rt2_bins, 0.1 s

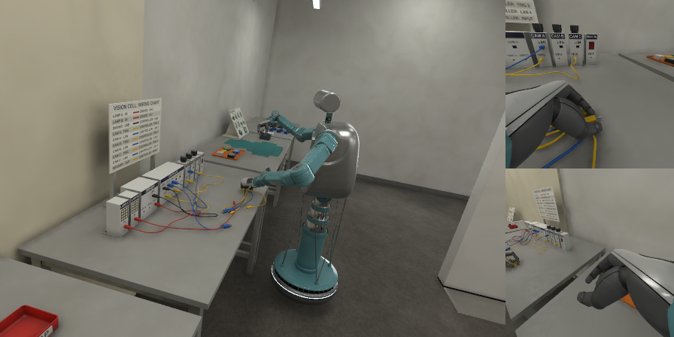R 516 -402 233, -22 63 -75, 94 34 1, 11, tips 15 28 124, 15 66 125, 6 43 74. L 459 200 14, 6 -67 -74, -100 -9 0, 8, tips 16 -30 124, 15 -63 126, 6 -44 74. Base. Camera 155 1861 694, 16 -94 -31, -97 -22 14

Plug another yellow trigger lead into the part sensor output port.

0 128 128 128 128 128 128 224 128 128 128 128 128 128 128 128 128 128 129 128 128 128 128 234 128 128 128 128 128 128 128 128 128 128 128 128
